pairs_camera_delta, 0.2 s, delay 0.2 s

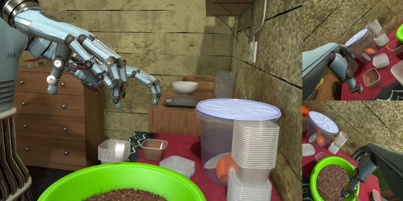R -122 -21 501, -2 98 21, 98 6 -19, 108, tips 16 23 126, 25 155 127, 7 155 127, -11 156 122, -28 156 103. L -44 5 834, 18 97 16, -95 13 27, 100, tips 16 -30 126, 25 -147 127, 6 -147 127, -11 -148 122, -28 -150 106. Camera 350, 2 -98 -21

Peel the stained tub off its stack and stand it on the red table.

done
